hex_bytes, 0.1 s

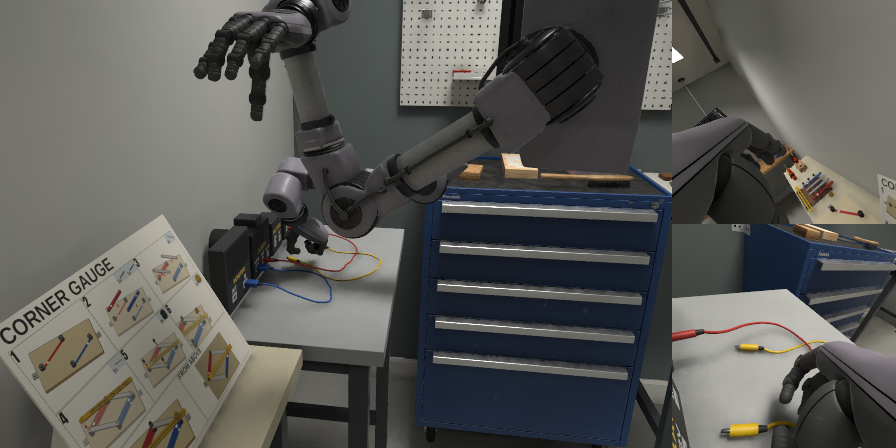R -84 539 1343, -25 93 26, 88 11 46, 11, tips 15 28 108, 22 65 110, 5 44 74, -11 40 66, -27 38 59. L -125 74 718, -28 85 -44, 34 52 78, 96, tips 15 12 123, 26 -105 124, 5 -106 125, -16 -106 122, -40 -102 103. Base. Camera 571, 0 32 95, 100 0 0

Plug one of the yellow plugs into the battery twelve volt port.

807804812800800800E32800800800800800800800800800800800800800800800800800800800800800000800800800800800800800800800800800800800800800800800800
